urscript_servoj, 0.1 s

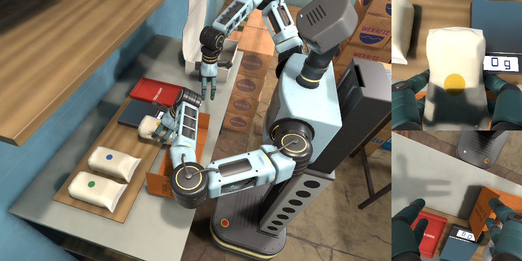R joints 139 36 -125 120 -57 71 135, 382 -118 997, 0 0 -100, -36 93 0, 99, tips 19 -58 131, 19 58 131, -19 58 131, -19 -58 131. L joints 81 39 -85 116 -125 86 -11, 504 97 912, 48 1 -88, 3 -100 1, 54, tips 19 33 131, 19 -37 131, -19 -39 131, -19 35 131. Torso joints 644. Base. Camera 242 656 1636, 14 -63 -76, -96 -28 6
servoj([2.4277, 0.6199, -2.1839, 2.0879, -0.9873, 1.2438, 2.3603]) # right
rq_move(29) # right
set_thumb([0.019, -0.058, 0.131]) # right
set_index([0.019, 0.058, 0.131]) # right
set_middle([-0.019, 0.058, 0.131]) # right
set_ring([-0.019, -0.058, 0.131]) # right
servoj([1.4120, 0.6728, -1.4872, 2.0266, -2.1817, 1.5081, -0.1878]) # left
rq_move(131) # left
set_thumb([0.019, 0.033, 0.131]) # left
set_index([0.019, -0.037, 0.131]) # left
set_middle([-0.019, -0.039, 0.131]) # left
set_ring([-0.019, 0.035, 0.131]) # left
set_torso([0.644])
set_base([0.000, 0.000, 0.0000])

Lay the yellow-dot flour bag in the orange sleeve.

servoj([2.4284, 0.6201, -2.1842, 2.0895, -0.9883, 1.2431, 2.3614]) # right
set_thumb([0.019, -0.057, 0.131]) # right
set_index([0.019, 0.057, 0.132]) # right
set_middle([-0.019, 0.058, 0.132]) # right
servoj([1.4046, 0.6707, -1.4943, 2.1540, -2.1918, 1.5909, -0.0712]) # left
rq_move(164) # left
set_thumb([0.019, 0.024, 0.130]) # left
set_index([0.019, -0.023, 0.129]) # left
set_middle([-0.019, -0.023, 0.129]) # left
set_ring([-0.019, 0.021, 0.129]) # left
set_base([0.000, 0.000, -0.0001])
